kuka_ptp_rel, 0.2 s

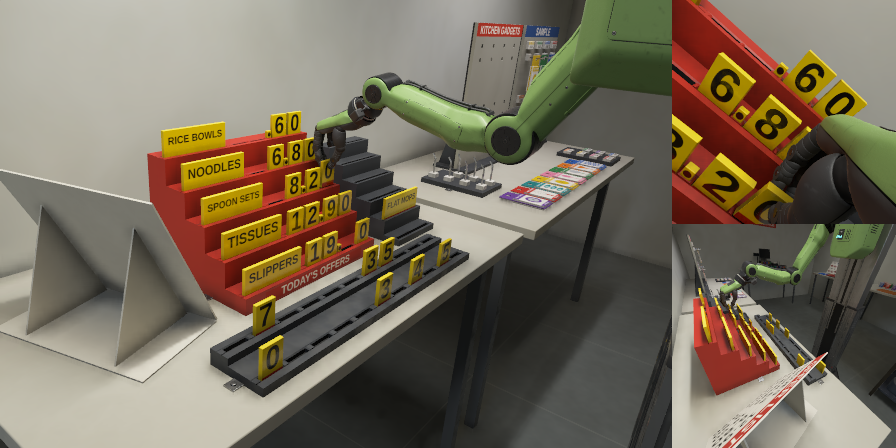R joints 27 6 77 -59 0, 662 -225 195, 13 -10 -99, 99 -4 14, 3, tips 15 37 124, 24 56 125, 6 56 126, -10 43 56. Torso joints 859. Base. Camera -17 798 526, 50 -79 -36, -83 -55 7

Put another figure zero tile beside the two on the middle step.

PTP_REL {A1 0.05, A2 -0.05, A3 -1.28, A4 1.01, A5 0.05}
GRIP(0.0)
